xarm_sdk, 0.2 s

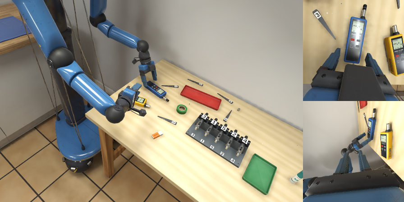R 506 -12 208, -25 95 -21, 0 -22 -98, 30. L 418 240 48, 42 -5 -91, -12 -99 1, 80. Base. Camera 916 -581 855, -34 61 -71, 80 59 11
right.set_servo_cartesian([505.8, -12.3, 208.1, -102.0, 3.1, 14.1])
right.set_gripper_position(273)
left.set_servo_cartesian([418.4, 239.7, 47.5, 179.7, -24.9, -6.7])
left.set_gripper_position(723)
base.move(0.0, 0.0, 0.0)

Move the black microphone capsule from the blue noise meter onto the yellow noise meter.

right.set_servo_cartesian([505.8, -12.4, 208.0, -102.1, 3.1, 14.1])
left.set_servo_cartesian([417.5, 239.6, 28.3, 179.7, -24.9, -6.7])
base.move(0.1, 0.0, 0.0)
